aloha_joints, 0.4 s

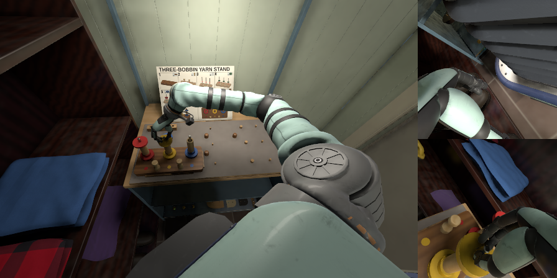R joints 56 53 -50 99 109 -71 -8, 476 -126 986, 0 1 -100, 27 96 1, 10, tips 14 30 101, 19 54 104, 5 52 103. L joints -16 14 -31 42 -37 4 38, 39 247 467, -25 13 -96, -85 44 28, 81, tips 13 10 103, 18 -89 104, 3 -90 105. Torso joints 312. Base. Head -36 48. Camera 83 -46 1436, 50 -39 -77, -58 -81 3
[-0.277, 0.244, -0.544, 0.727, -0.647, 0.062, 0.661, 1.00, 0.013, 0.010, 0.103, 0.018, -0.089, 0.104, 0.003, -0.090, 0.105, 0.971, 0.930, -0.879, 1.727, 1.900, -1.244, -0.131, 0.12, 0.014, 0.030, 0.101, 0.019, 0.054, 0.104, 0.005, 0.052, 0.103, 0.312, 0.000, 0.000, 0.000, -0.621, 0.836]

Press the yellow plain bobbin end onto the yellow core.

[-0.278, 0.249, -0.553, 0.734, -0.642, 0.055, 0.669, 1.00, 0.013, 0.010, 0.103, 0.018, -0.089, 0.104, 0.003, -0.090, 0.105, 0.959, 0.921, -0.884, 1.714, 1.889, -1.238, -0.146, 0.22, 0.013, 0.024, 0.103, 0.019, 0.055, 0.105, 0.005, 0.054, 0.105, 0.311, 0.000, 0.000, 0.000, -0.620, 0.836]
